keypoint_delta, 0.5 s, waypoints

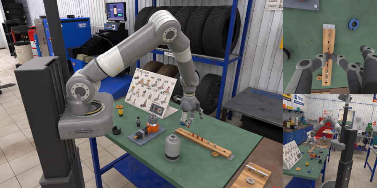R 268 645 1032, 7 99 7, 70 -10 70, 0, tips 0 -11 176, 30 97 176, 0 10 177, -30 95 176. Base. Camera 752, -1 40 91, 100 2 0

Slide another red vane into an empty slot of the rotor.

R426432520505500499494500507t500511495i500499501m500485493r500500500 B500500500
